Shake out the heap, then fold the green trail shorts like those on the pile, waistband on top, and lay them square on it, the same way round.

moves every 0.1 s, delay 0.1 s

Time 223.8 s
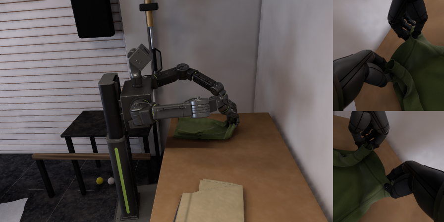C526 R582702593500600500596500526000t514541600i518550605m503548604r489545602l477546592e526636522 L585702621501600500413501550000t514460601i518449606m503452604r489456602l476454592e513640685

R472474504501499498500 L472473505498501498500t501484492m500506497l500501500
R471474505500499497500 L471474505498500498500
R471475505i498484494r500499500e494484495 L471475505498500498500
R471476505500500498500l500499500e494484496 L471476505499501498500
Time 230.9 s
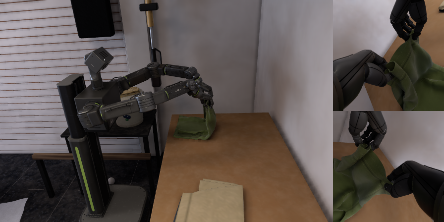C526 R546673598512599503595487528000t512541600i516550606m503548604r489544603l476545592e460632540 L549673626511599493416514552000t514460601i518449606m503452605r489456602l476455592e463634684

R503500500501499500500 L503499500
B498500499
hold
R498499499500500499500
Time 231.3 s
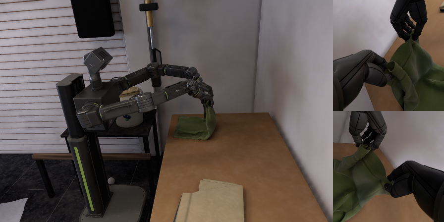C526 R546673598512599504595487528000t512541600i516550606m503548604r489544603l476545592e459633542 L550673626512599493416514552000t514460601i518449606m503452605r489456602l476455592e463634684

hold
hold
hold
R491500500500500499500 L492500501500500499500
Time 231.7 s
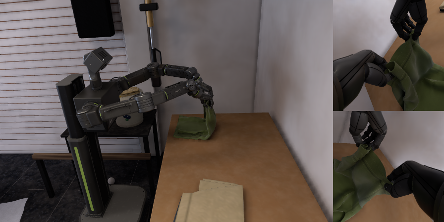C526 R546673598513599504595487528000t512541600i516550606m503548604r489544603l476545592e459633542 L550673626512599493416514552000t514460601i518449606m503452605r489456602l476455592e463634684

R484501502500500498500 L485501503499500499500
R478503503501500498500 L478502504499499498500
R476503503501501498500 L476503504498499498500
R475504503501501498500 L475504505498499498500
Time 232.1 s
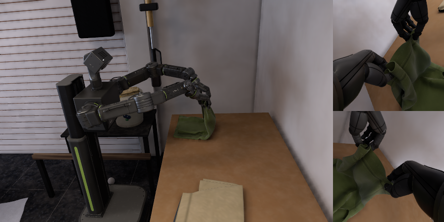C526 R541674599515599504595484528000t512541600i516550606m503548604r489544603l476545592e458632538 L545673627514599492416516551000t514460601i518449606m503452605r489456602l476455592e461634687

R474505504501501497500 L474505505498499498500
R473506504501501497500 L473506506499500498500
R472507504501501497500e495492487 L472507506498500497500
R470508504501500497500 L471508506498499497500
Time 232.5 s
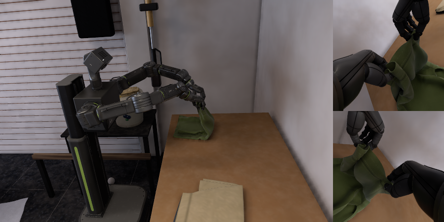C526 R533676600519598505595481526000t512541600i516550606m503548604r489544603l476545592e457629531 L537675628517598491416519550000t514460601i518449606m503452605r489456602l476455592e455635695

R470509504501500497500 L471509506498499498500e484504519
R470510505501500497500 L471510506498499498500e484504518
R470511504501501497500 L471511506498499498500
R470512505501501497500 L470512506498499497500
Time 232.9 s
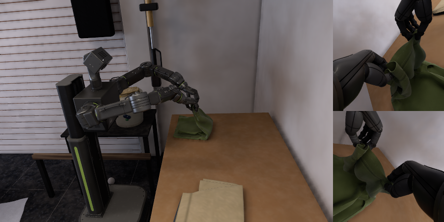C526 R523679601523597506594476526000t512541600i516550606m503548604r489544603l476545592e455627527 L527679630521597488416524549000t514460601i518449606m503452605r489456602l476455592e449637702

R470512504501501497500 L470512506498499497500
R470513504501501497500e500503496 L470513506498499497500
R470514504501501496500e500503497 L471514506498499497500
R471515505501501496500m500494498 L471515505498500497500
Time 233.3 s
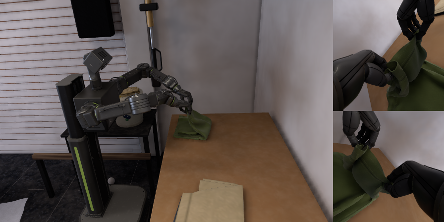C526 R513683602527596507593472524000t513541600i516550606m503548604r489544603l476545592e455627524 L517683632525596487416528547000t514460601i518449606m503452605r489456602l476455592e442641708

R472515505501501496500 L472516505498500497500
R473516504500501497500 L472517505498500497500
R473517504500501497500t503515492r501499500 L473518505498499497500
R473519504500501497500 L474518505498499497500
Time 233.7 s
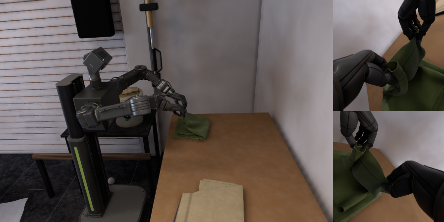C526 R504689604532595508592468523000t512541601i516550606m503548605r489544603l476545592e456630524 L508689633529594484417533546000t514460601i518449606m503452605r489456602l476455592e435645713

R474519504501500496500 L475518505498499497500
R476519503501500497500e504513506 L476518504
R477519503501500497500e504512507 L477518504498499498500
R478519503501501497500 L478519503498499498500
